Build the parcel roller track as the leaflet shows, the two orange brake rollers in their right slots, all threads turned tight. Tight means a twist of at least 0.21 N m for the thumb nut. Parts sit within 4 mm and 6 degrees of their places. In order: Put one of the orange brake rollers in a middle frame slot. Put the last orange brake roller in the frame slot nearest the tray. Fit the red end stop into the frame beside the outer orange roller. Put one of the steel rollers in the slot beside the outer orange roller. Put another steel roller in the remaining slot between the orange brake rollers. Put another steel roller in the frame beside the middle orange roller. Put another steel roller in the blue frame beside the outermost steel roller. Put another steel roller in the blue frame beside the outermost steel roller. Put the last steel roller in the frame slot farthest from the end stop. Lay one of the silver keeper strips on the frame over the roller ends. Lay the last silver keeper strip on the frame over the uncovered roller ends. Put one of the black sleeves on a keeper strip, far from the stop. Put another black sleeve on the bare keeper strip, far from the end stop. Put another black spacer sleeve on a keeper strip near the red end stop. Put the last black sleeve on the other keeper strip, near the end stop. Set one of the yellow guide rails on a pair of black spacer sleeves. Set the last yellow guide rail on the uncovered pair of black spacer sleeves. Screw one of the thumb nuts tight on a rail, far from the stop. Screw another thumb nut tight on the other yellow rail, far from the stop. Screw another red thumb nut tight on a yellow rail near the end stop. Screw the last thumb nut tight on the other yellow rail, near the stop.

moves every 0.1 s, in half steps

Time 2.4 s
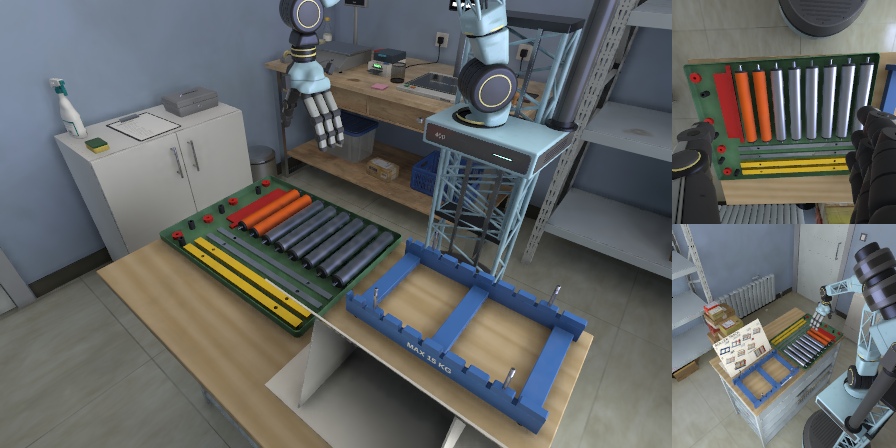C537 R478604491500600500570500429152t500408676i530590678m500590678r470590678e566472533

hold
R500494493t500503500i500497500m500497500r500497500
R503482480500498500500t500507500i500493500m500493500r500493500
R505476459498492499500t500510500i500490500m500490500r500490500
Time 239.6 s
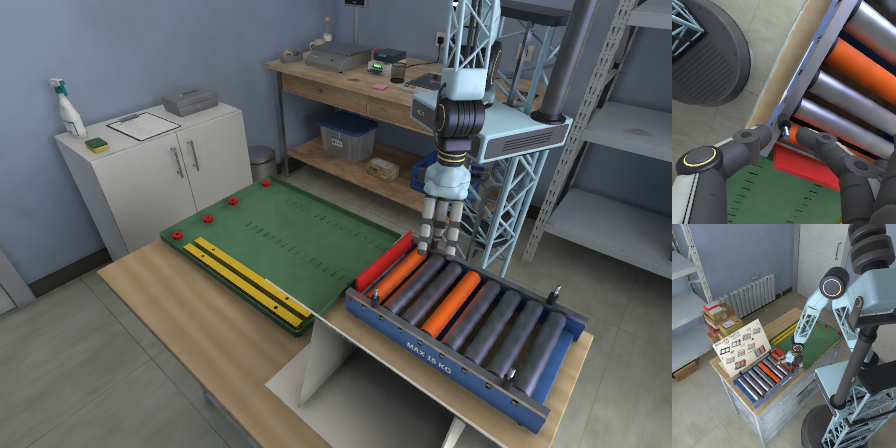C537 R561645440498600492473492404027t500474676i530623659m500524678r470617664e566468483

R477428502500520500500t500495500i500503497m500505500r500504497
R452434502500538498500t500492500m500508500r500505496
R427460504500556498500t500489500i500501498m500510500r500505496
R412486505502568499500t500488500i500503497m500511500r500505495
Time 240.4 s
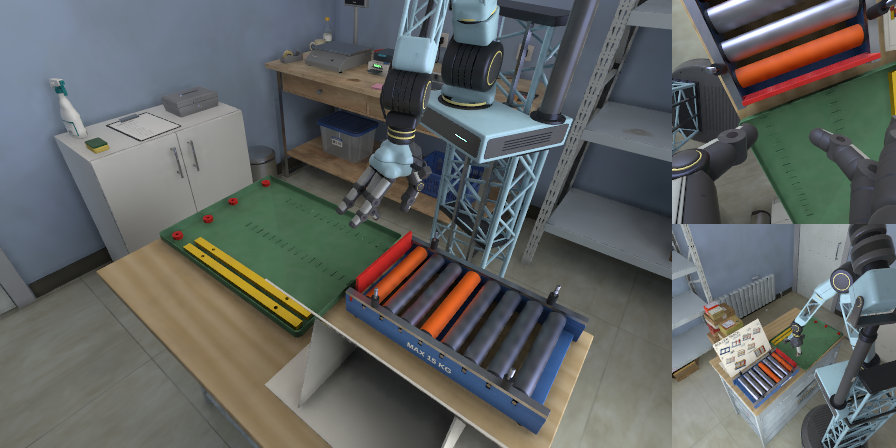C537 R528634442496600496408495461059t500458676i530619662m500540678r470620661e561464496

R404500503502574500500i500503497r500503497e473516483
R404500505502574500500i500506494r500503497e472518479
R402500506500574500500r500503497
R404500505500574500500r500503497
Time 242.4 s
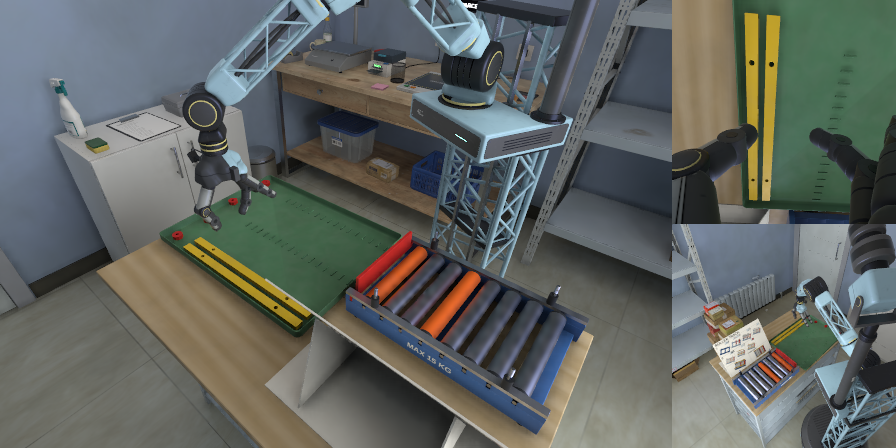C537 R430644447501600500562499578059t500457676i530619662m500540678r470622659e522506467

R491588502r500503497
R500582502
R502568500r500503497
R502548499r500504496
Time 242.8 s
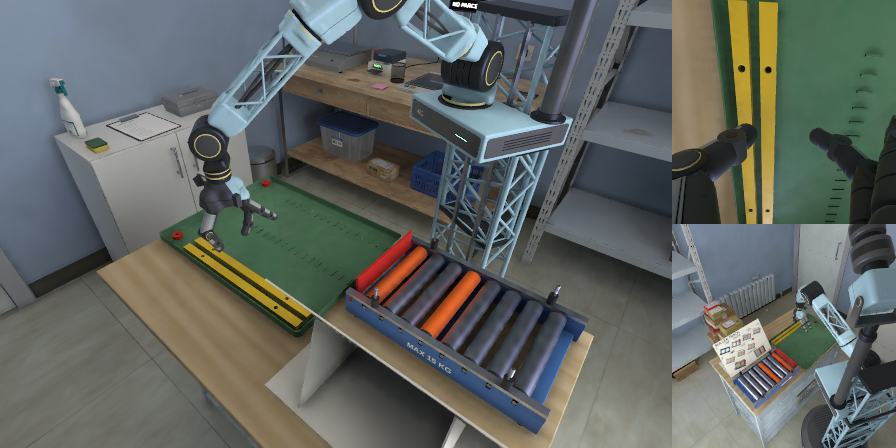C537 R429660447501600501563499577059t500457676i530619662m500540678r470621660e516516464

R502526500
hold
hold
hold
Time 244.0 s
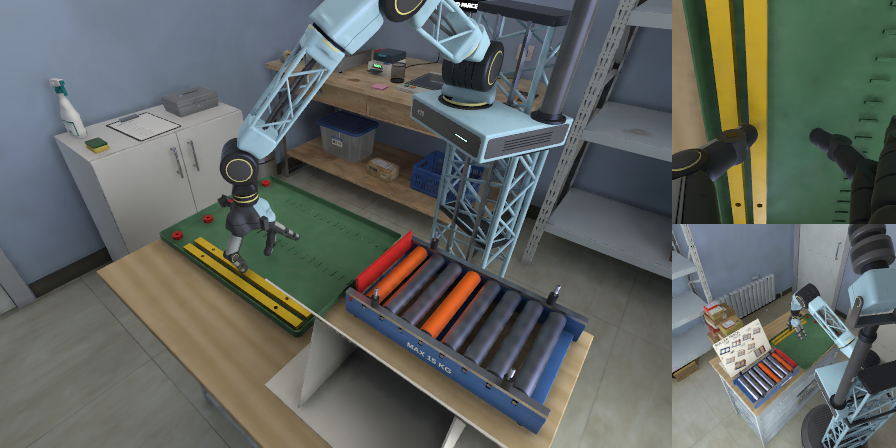C537 R445669437499600500563500577059t500457676i530619662m500540678r470621660e523516457

R512518509
R519506521
R524500529
R520500526t500501500
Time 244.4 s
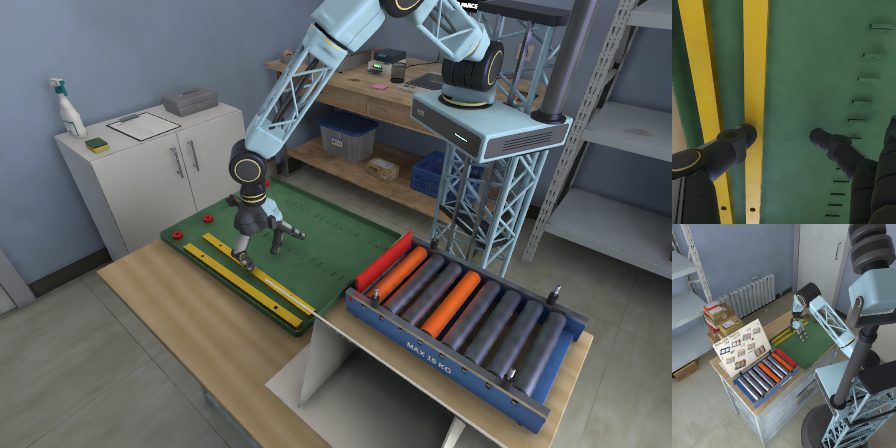C537 R449671441499600500563501577060t500457676i530619662m500540678r470621660e524515458

R509496513
R497490497t500501500m500498500r500503497
R486490482t500499500m500495500
R478494474t500499500m500491500
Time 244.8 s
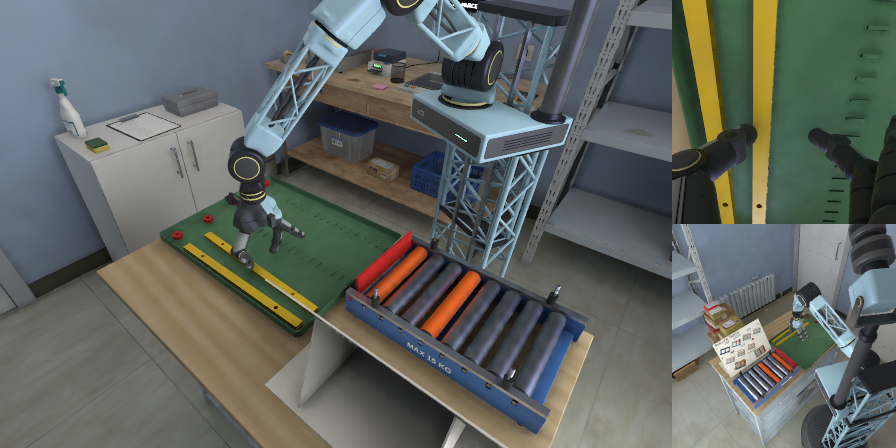C537 R448669441500600500563500577058t500457676i530619662m500539678r470621661e524514458

R478498474m500489500r500504496
R483500479t500506500i500505496m500495499r500504497
R490500489t500501500i500506495m500499500r500505496
Rt500504500m500498500
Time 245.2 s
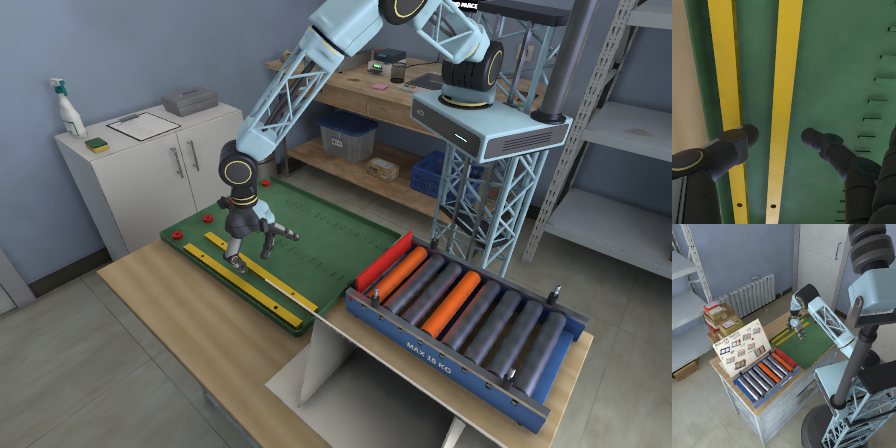C537 R444669436500600500563500577048t500459676i530623659m500530678r470624658e523517456

Rt500506500m500497500
Rt500509500
Rt500502500m500497500
Rt500508498i500498502m500487496r500499501
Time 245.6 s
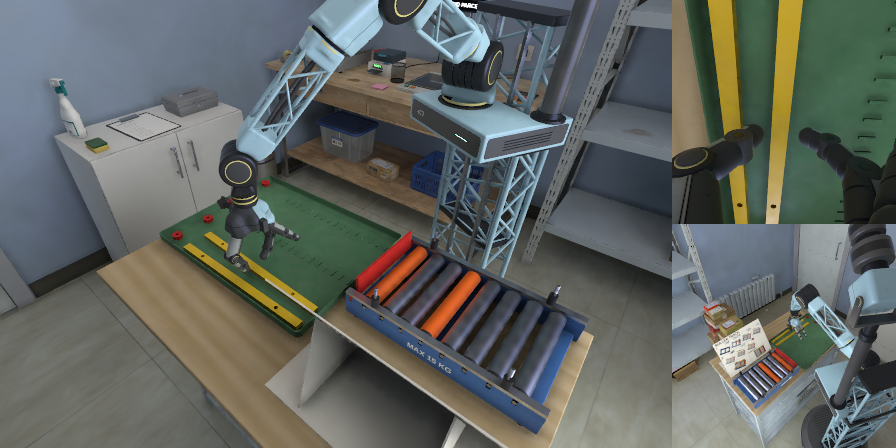C537 R444669436500600500563500577039t500465676i530625657m500527678r470623658e523517456

R500500500t500502500i500500499m500500501r500501499
R497502497500504500500t500505500m500503501
R495506495500508500500t500502500i500501499m500502501
R497512495t500503500m500503500r500502498
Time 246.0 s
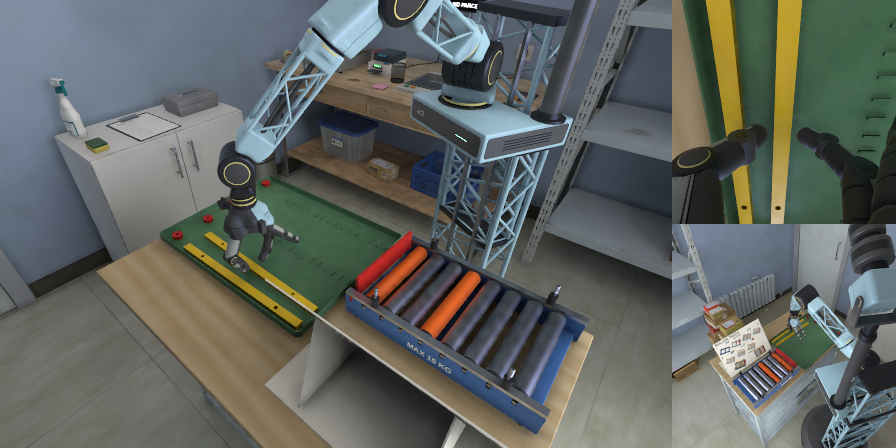C537 R444670435500600500566500575033t500469675i530621661m500525678r470622659e523518456

R499516498i500503497r500503497
R500514500i500505496
R500508500
R500504500
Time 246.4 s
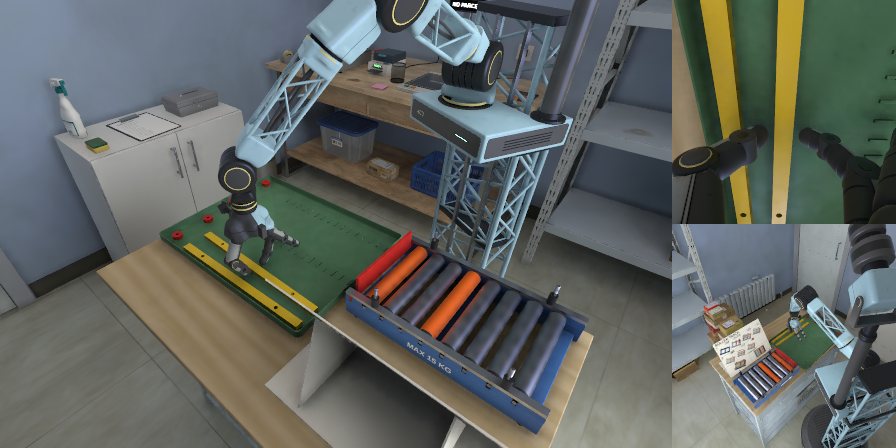C537 R444672435500600500566500575034t500470675i530623659m500527678r470622659e522520455

Ri500503497
hold
Rt500502500i500501499m500497500r500502498
Rt500504500m500495500
hold
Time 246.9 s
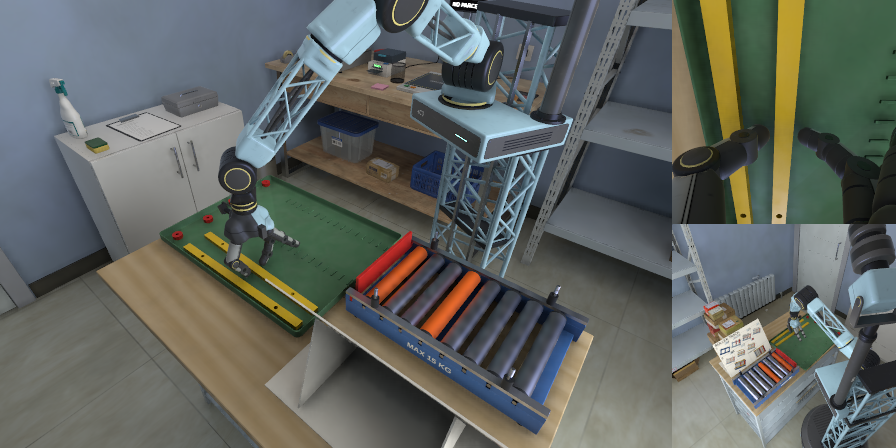C537 R444673435500600500566500575030t500472675i530622659m500525678r470622660e522520455

Rt500504500m500495500r500503497
Rt500504500m500495500
Rm500495500
Rt500504500m500495500
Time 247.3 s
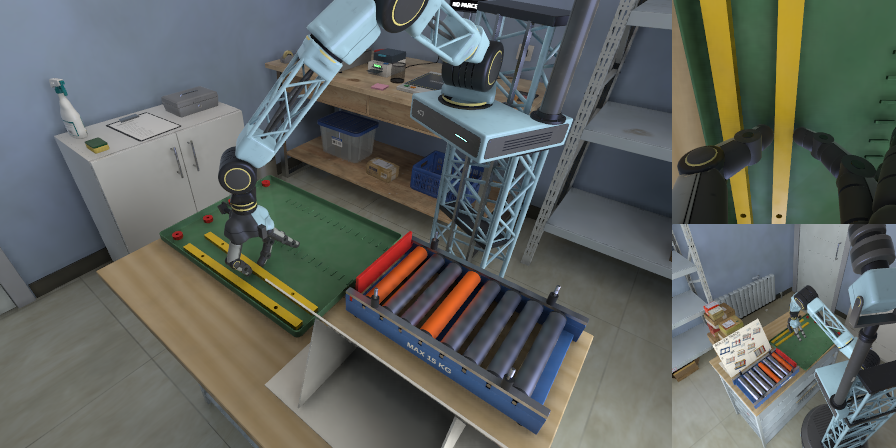C537 R444673435500600500566500575021t500476675i530622659m500520678r470621660e522520455

Rt500504501m500501500
Rt500501500m500496499
Rt500507497i500499500m500486494r500501499
Rt500512495i500496504m500476490r500497502
Rt500515493i500493506m500474488r500494505
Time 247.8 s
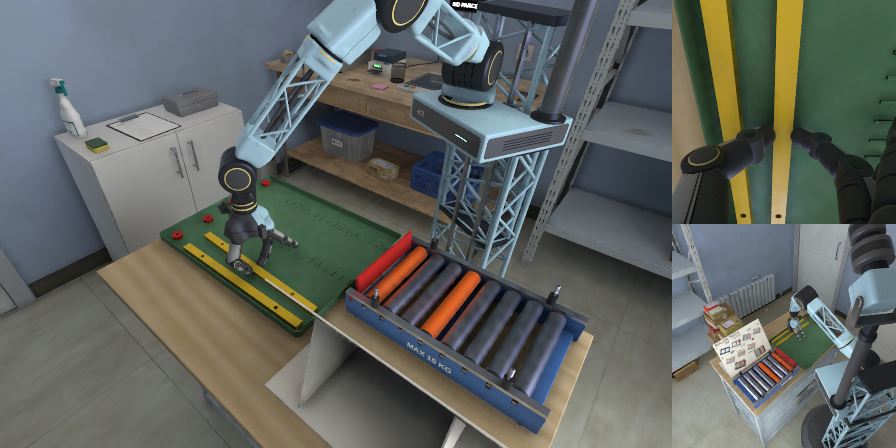C537 R444673435500600500566500575016t500478675i530619662m500517677r470618662e522520455

Rt500516493i500493505m500475489r500493505
Ri500493505r500495504
Rt500516494i500493505r500496503
Ri500492505r500494504
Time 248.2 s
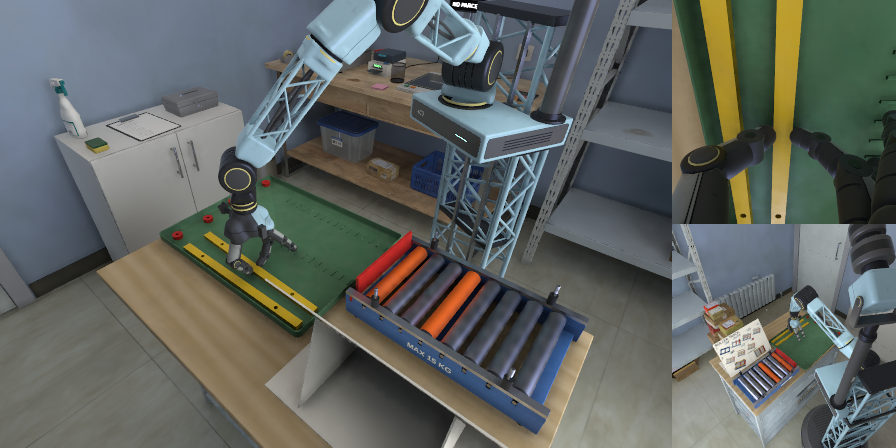C537 R444673435500600500566500575015t500479675i530611668m500517677r470611668e522520455

Rr500497502
R500494500
R500484500i500496502r500499501
R500470502i500496502
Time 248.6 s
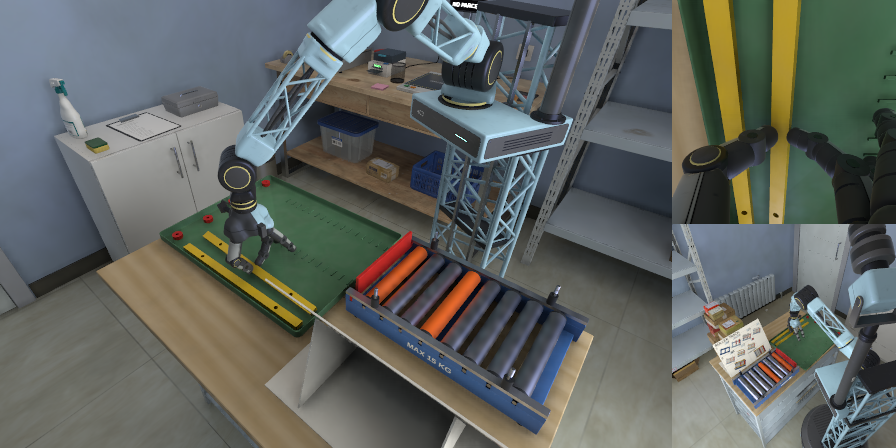C537 R444672435500600500566500575009t500481674i530605672m500513676r470608671e523519455

R500462502t500511496i500496502m500484493r500499500
R500444500t500512495i500496502m500483492r500501499
R502420499i500496502
R502398500
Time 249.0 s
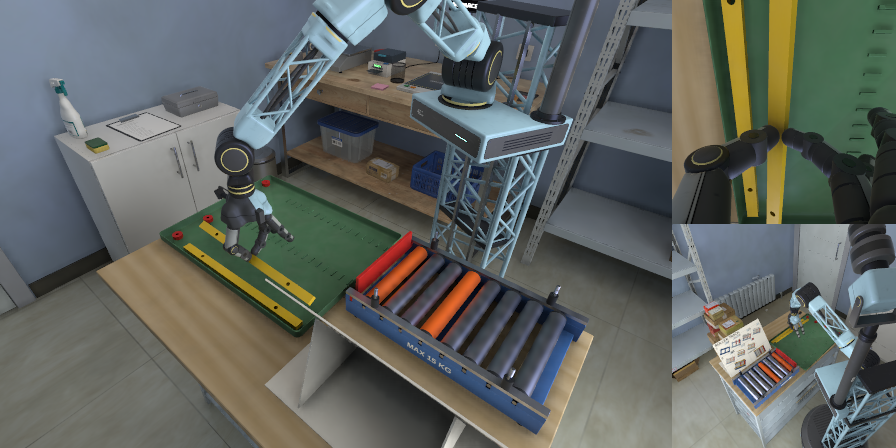C537 R444659435499600500566500575002t500483674i530599675m500507674r470603673e527512457

R500380502e536434528
R498370500i500498501e537432532
R498364500
R500364498
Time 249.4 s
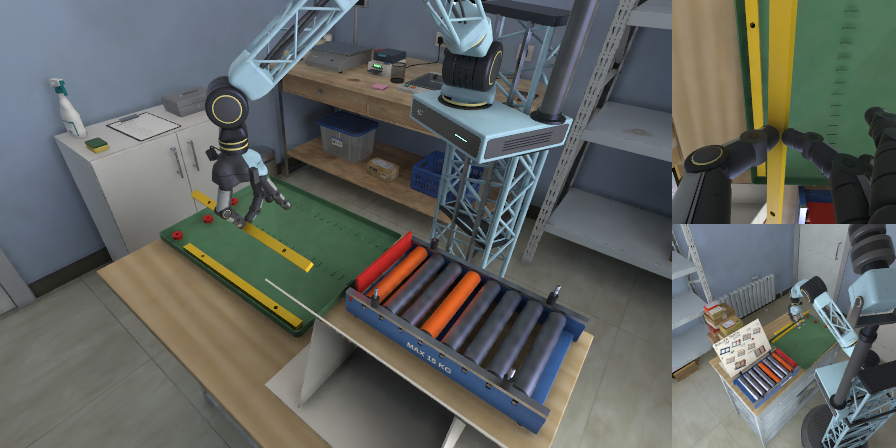C537 R444632435499600500566501575002t500483674i530597676m500507674r470603673e535497464

R502366500
R507374496500486498500
R519390488500464498500
R532420479502444499500
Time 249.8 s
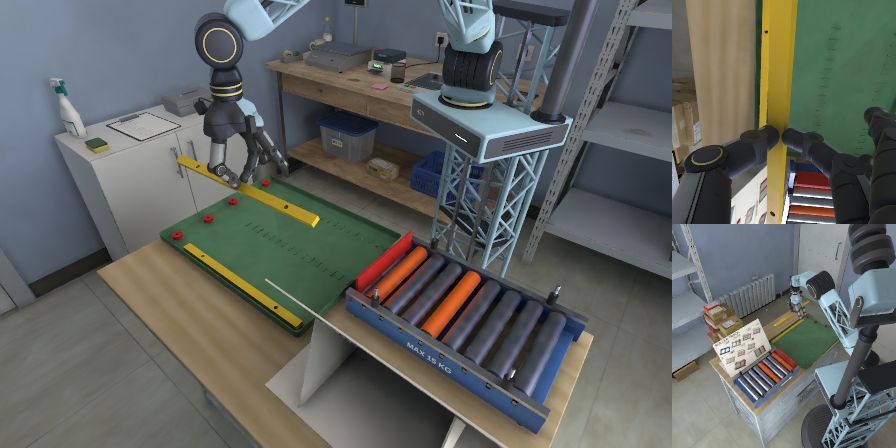C537 R446605434500600500556501583002t500483674i530597676m500507674r470603673e544485471

R541460475502432500500
R544490472500426500500
R544500474500424498500
R544498474500424498500
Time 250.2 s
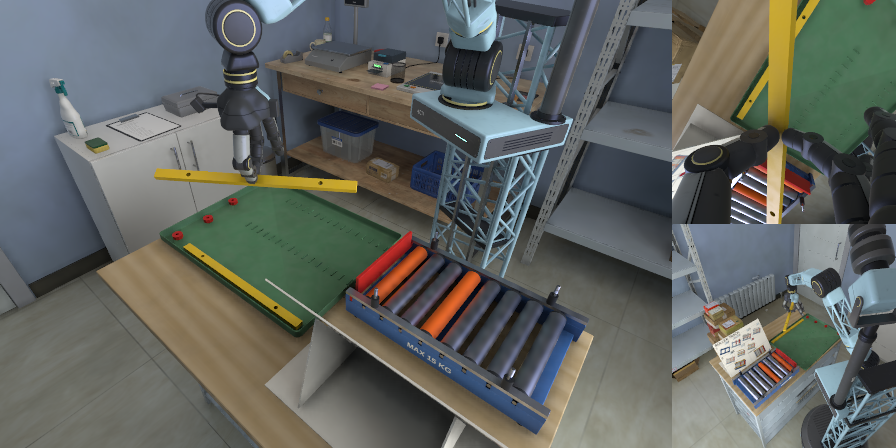C537 R454600429499600500512500599002t500483674i530597676m500507674r470603673e548479476

R544500474498424500500
R544500472498426500500
R546498474500426498500
R546498474500426498500
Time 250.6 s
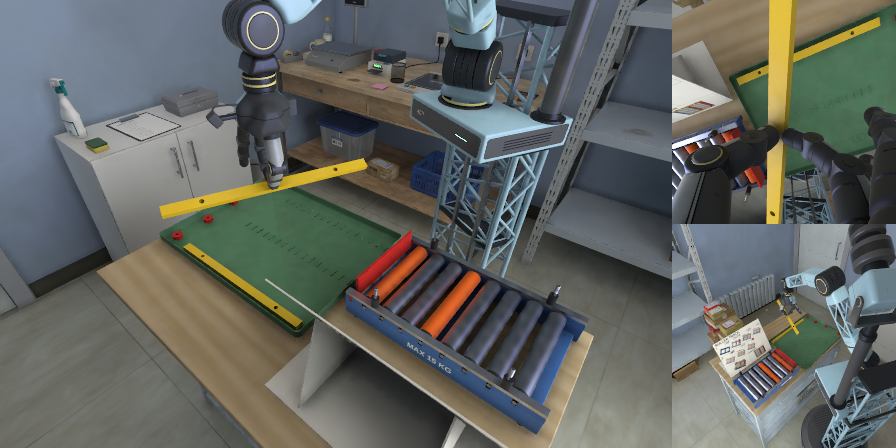C537 R464600423500600500456500590002t500483674i530597676m500507674r470603673e549476480

R544498474498426500500
R544498474498424500500
R546500474500424498500
R544498472500426498500
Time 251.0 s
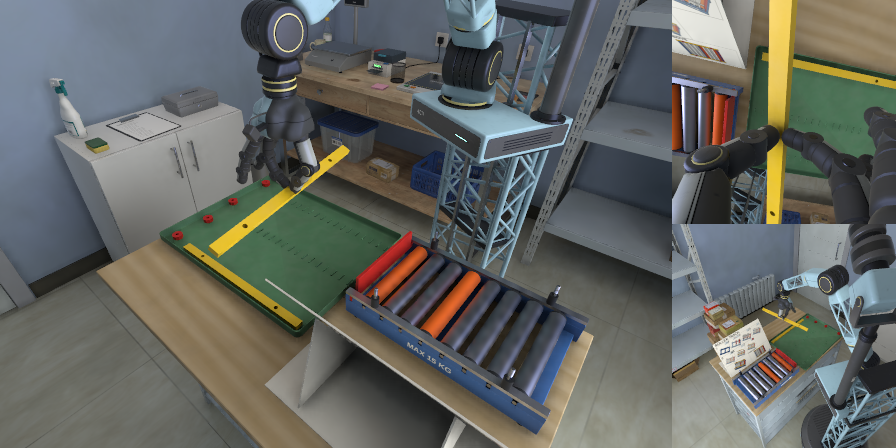C537 R475600417500600500410500545001t500483674i530597676m500507674r470603673e550474484

R544498474500426500500
R544498474498424500500
R546500474499424498500
R544500474500426498500
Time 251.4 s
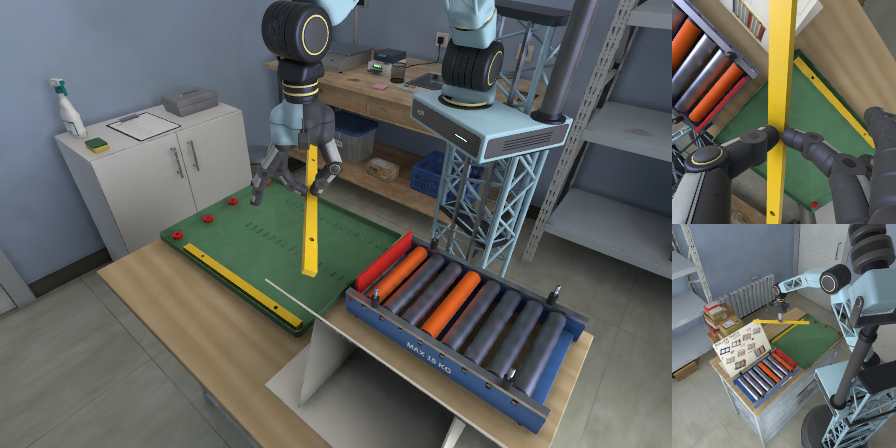C537 R484600411501600500401501488001t500483674i530597676m500507674r470603673e550472486

R544498474500426500500
R536498478500440500500
R519498490500470500500
hold
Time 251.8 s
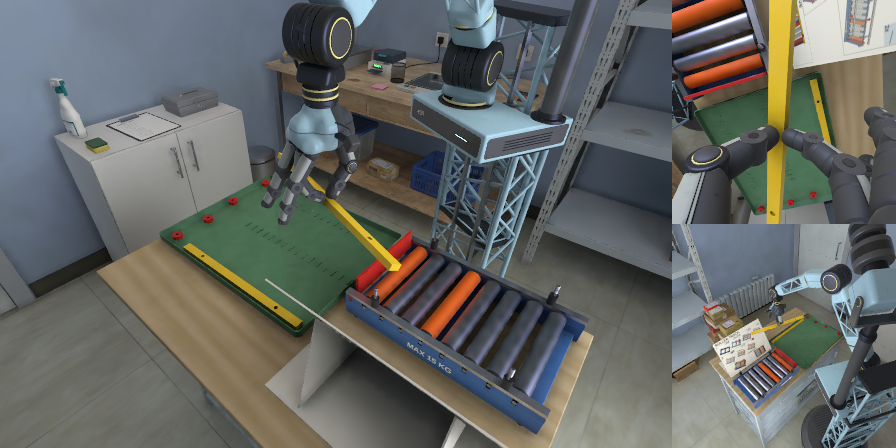C537 R492600407500600500414501449001t500483674i530597676m500507674r470603673e551472487

hold
R517498488500468498500
R537500476500436498500
R546500472500424500500
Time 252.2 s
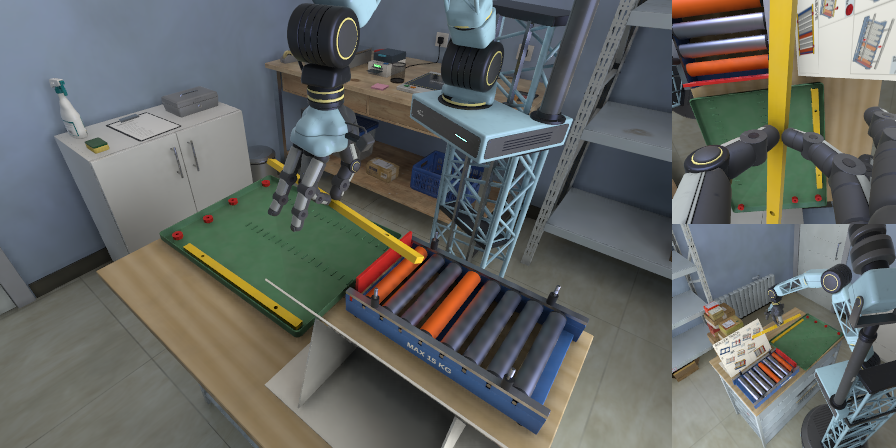C537 R494600405501600501424501435001t500483674i530597676m500507674r470603673e550472487

R546498474500424500500
R544498474500424500500
R544500474500426500500
R546500472500426500500
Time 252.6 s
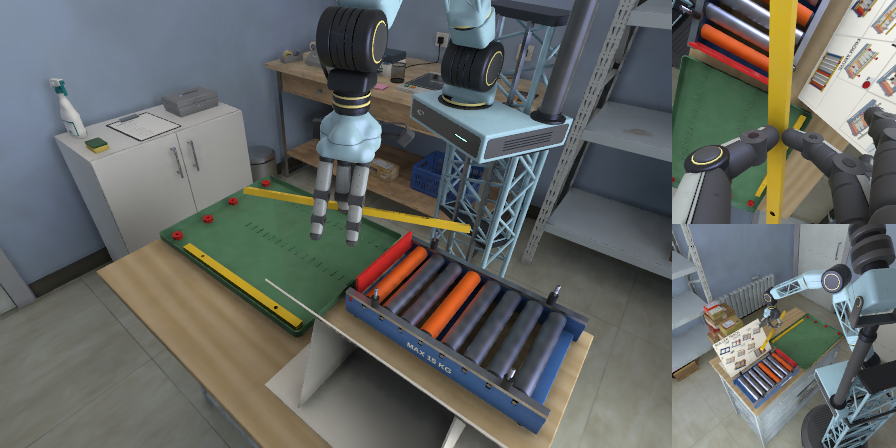C537 R504600399500600501472501404001t500483674i530597676m500507674r470603673e549472487

R546498474500424500500
R544500474500424498500
R544500474500426498500
R544500474500426500500
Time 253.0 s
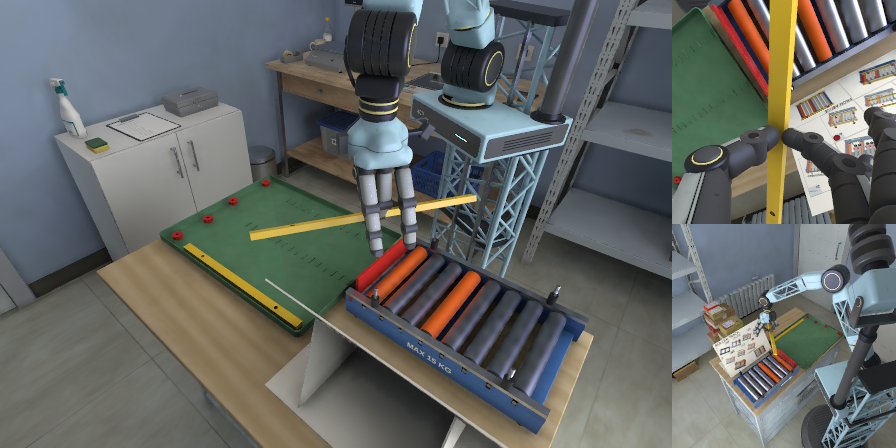C537 R515600392500600501535501407001t500483674i530597676m500507674r470603673e548473487

R546498474500426500500
R546498474500424500500
R544500474500424500500
R544500474500426500500
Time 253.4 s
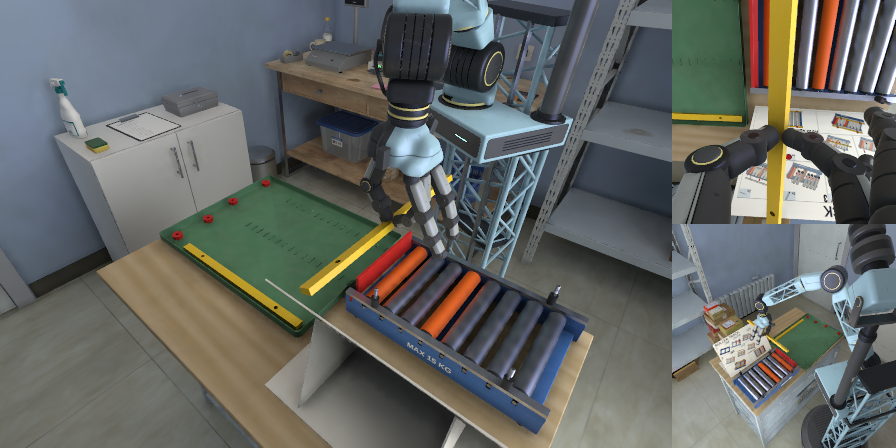C537 R525600387499600501581502441001t500483674i530597676m500507674r470603673e546475486

R546498474500426500500
R546498474498424500500
R544498474498424500500
R544500474500426500500
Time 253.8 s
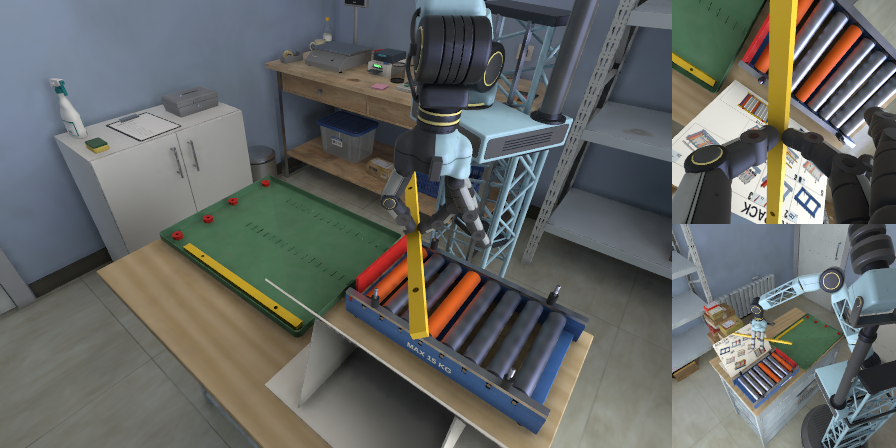C537 R535600381498600500600502495001t500483674i530597676m500507674r470603673e543477484

R544500472500426500500
R546498472500426500500
R544502474500426500500
R541520477500428500500
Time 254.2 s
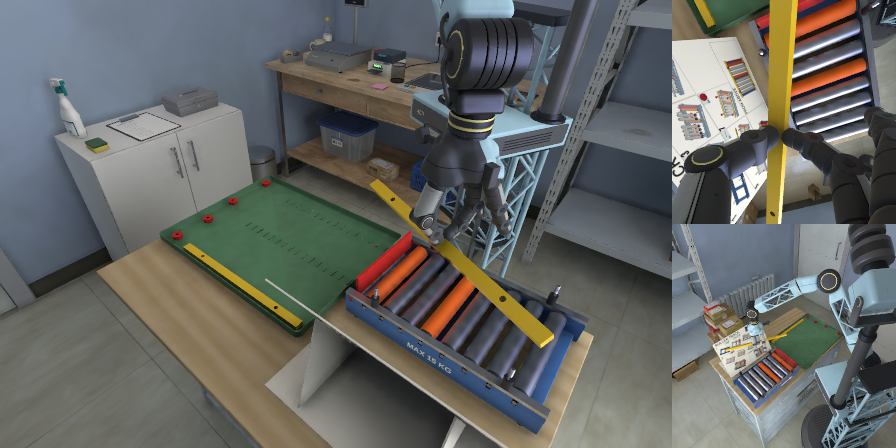C537 R544600375498600499587502550001t500483674i530597676m500507674r470603673e539481480

R536542478500436500500
R524566486498460500500
R512584493498482500500
R504590501
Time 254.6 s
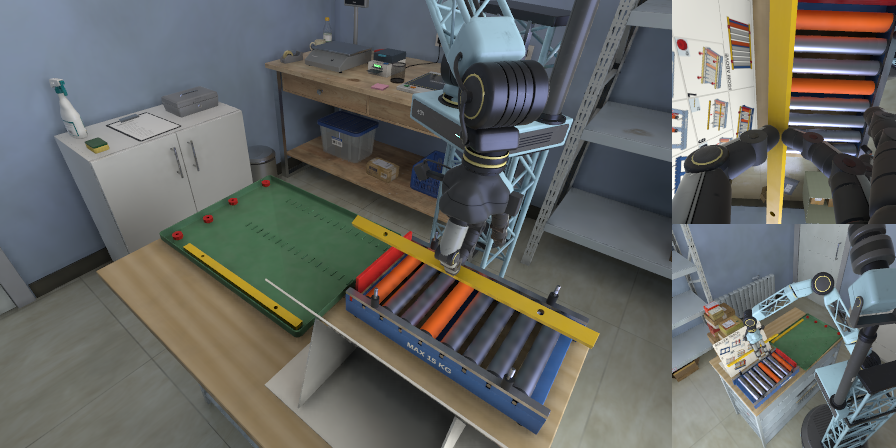C537 R550614372499600499566502575001t500483674i530597676m500507674r470603673e534489473

R500588502
R500586502
R501582502
R500566502
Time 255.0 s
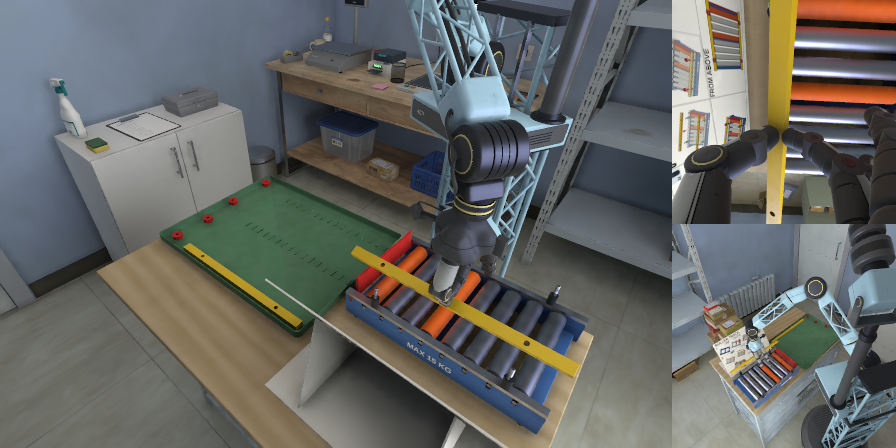C537 R550633372499600499566502575001t500483674i530597676m500507674r470603673e532498466

R500546500
R500524502
R500506502500500500500
R500498502
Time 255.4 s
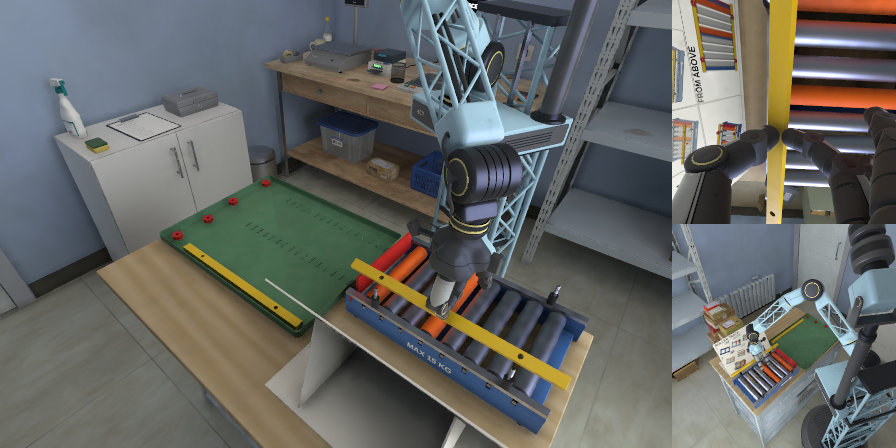C537 R550640372499600499566502575001t500483674i530597676m500507674r470603673e531501463

hold
R502500500
R517506496
R537516493502498499500
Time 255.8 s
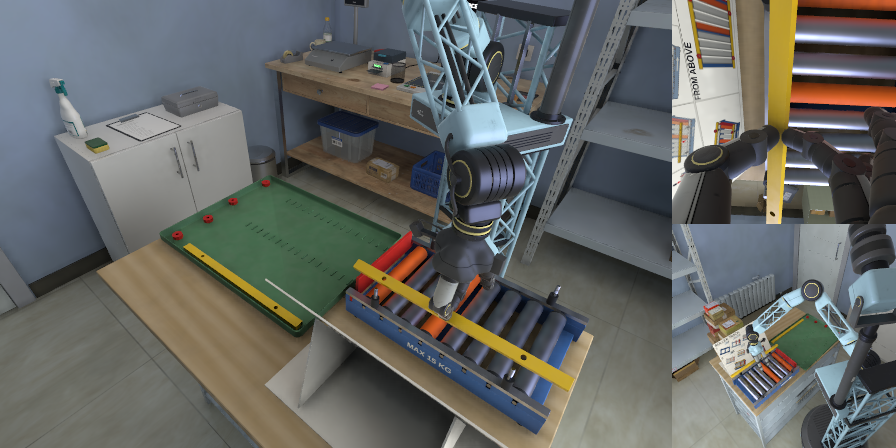C537 R552641371499600499566501575001t500483674i530597676m500507674r470603673e532501463

R554528489
R559538488
R543546492
R521550497500500500500
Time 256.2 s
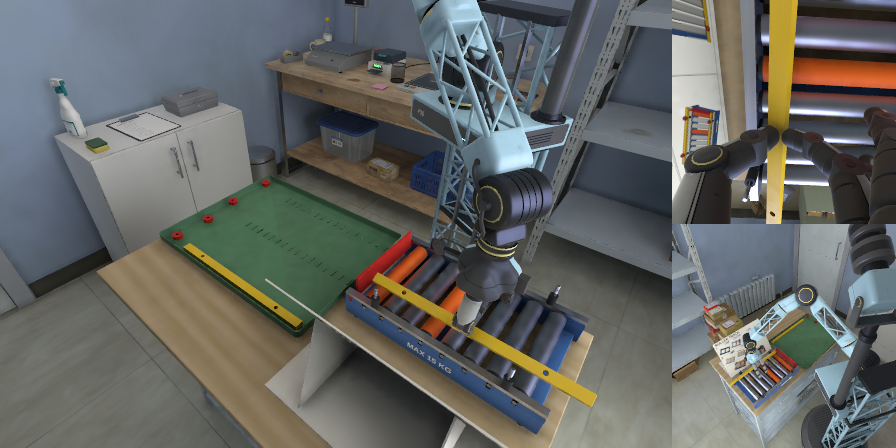C537 R563650369500600500565500576001t500483674i530597676m500507674r470603673e536506455

R506542500
R500528502m500484493r500506496
R500512500t500507497i500507496m500493496
R500502500t500495500i500519488m500509501r500512492
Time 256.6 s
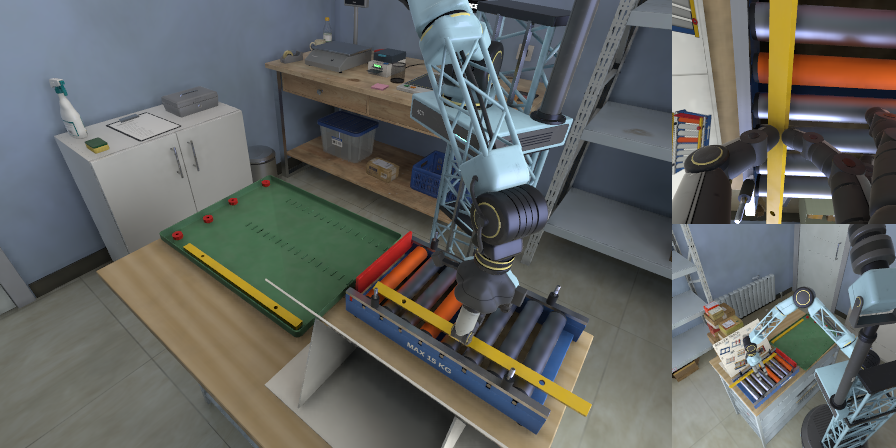C537 R563655369500600500565500576002t500483674i530600674m500508674r470605672e536510452

Rt500488501i500521487m500520503r500519486
Rt500486502i500519487m500522504
Ri500513490m500515503r500510492
Ri500507494m500506501r500505496
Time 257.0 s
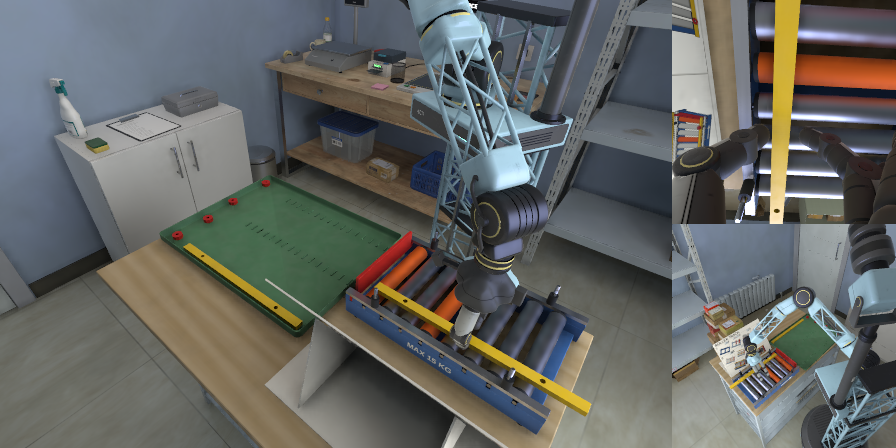C537 R563655369500600500565500576035t500470676i530623659m500529678r470621660e536510452

Rt500498500m500501500r500504496
hold
Rr500504497
Rr500505496
Rr500503497
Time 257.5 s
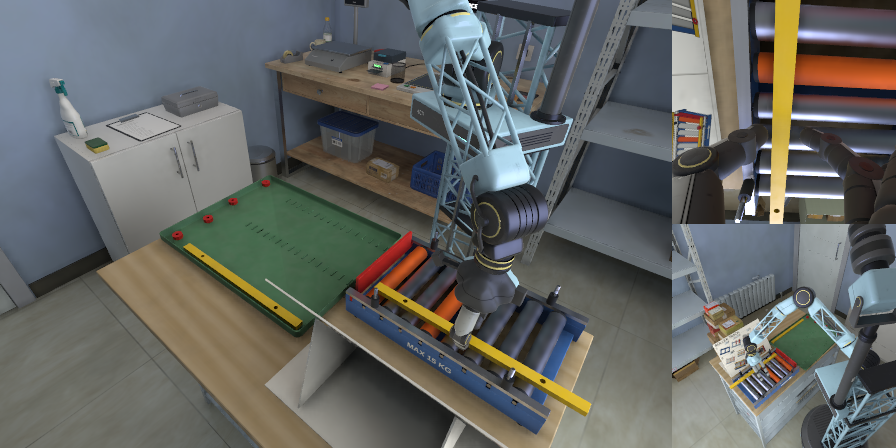C537 R563655369500600500565500576036t500469676i530625657m500529678r470624658e536510452

hold
R500500500502500499500r500501499
R498504500505500497500
R497508497505500495500
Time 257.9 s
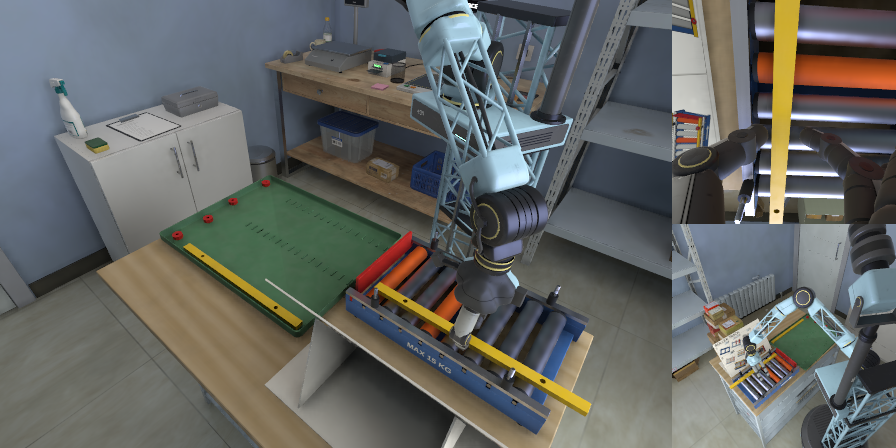C537 R563655369500600501565499576036t500469676i530625657m500529678r470622659e535511452

R497512497
R497514497502502499500
hold
hold
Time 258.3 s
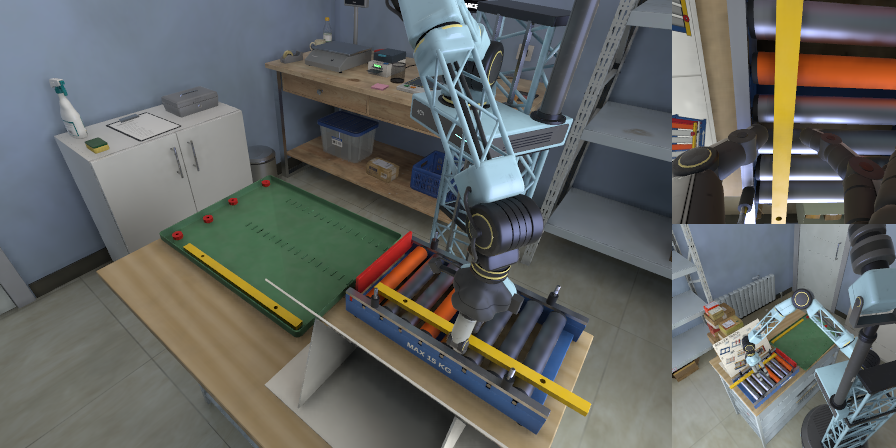C537 R562658368502600504566495575036t500470675i530625657m500529678r470624658e534514450

Rt500501500m500498500r500501499
Rt500504500m500495500
hold
Rt500504500m500495500
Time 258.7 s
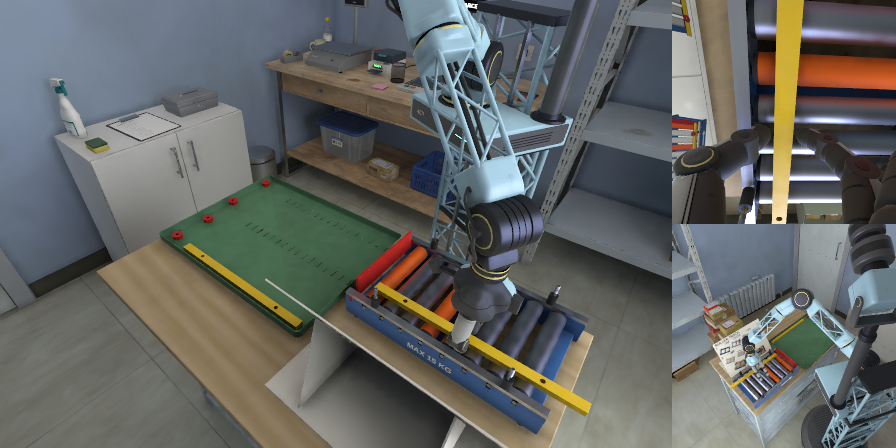C537 R562658368502600504566496575028t500473675i530625657m500524678r470623659e534514450

R500500502t500504500m500495500
Rt500504500m500495500
Rt500504500m500495500
Rt500504500m500495500
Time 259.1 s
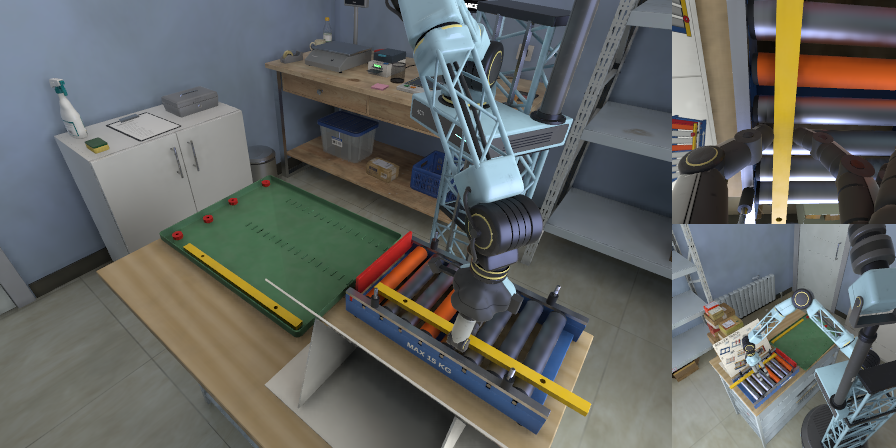C537 R562658368502600504566496575020t500476675i530625657m500520678r470623659e534514450

Rt500499500m500499499
Rt500505498i500498501m500490496r500500499
Rt500512496i500495505m500481492r500497503
Rt500517494i500493506m500475489r500493505
Rt500516494i500492506r500492506
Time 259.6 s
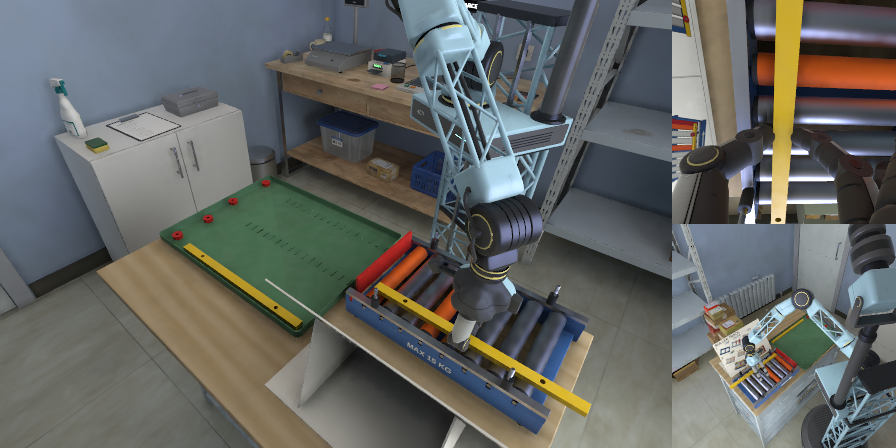C537 R562658368502600504566496575016t500478675i530620661m500517677r470618663e534514450

Rt500516493i500492506m500476489r500492506
Rt500516494i500492506r500492505
Ri500492505r500492505
Ri500492505r500493504
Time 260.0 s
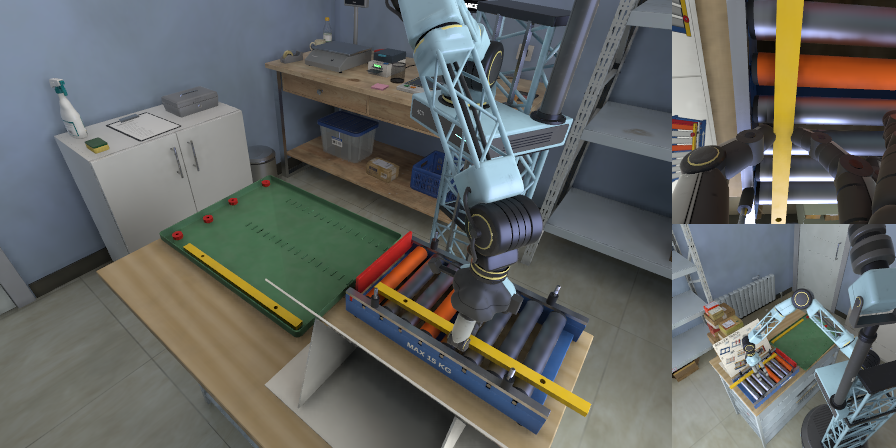C537 R562658368502600504566496575016t500478675i530612667m500517677r470609669e534514450

R500496500i500492505r500492504
R500488500i500492505r500493504
R500478500i500492504r500493503
R500468502i500495502r500494503
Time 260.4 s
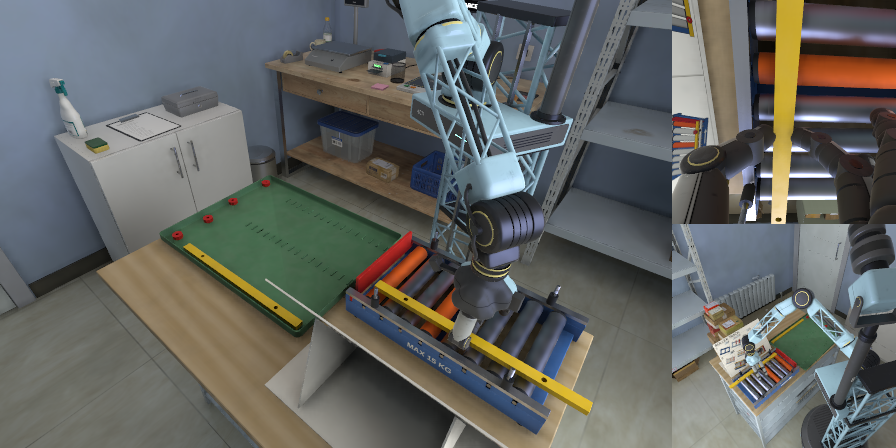C537 R562656368502600504566496575016t500478675i530600674m500517677r470599674e534513451

R498458501i500497501
R496444501i500496501
R489436503
R465448510500498498500
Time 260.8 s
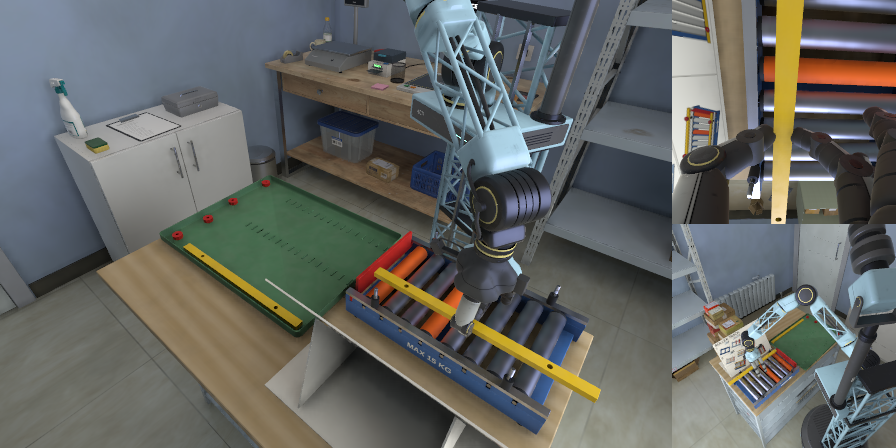C537 R561645369502600504566496575016t500478675i530595676m500517677r470595676e534507456

R445470515
R443486514
R458494512
R480498507
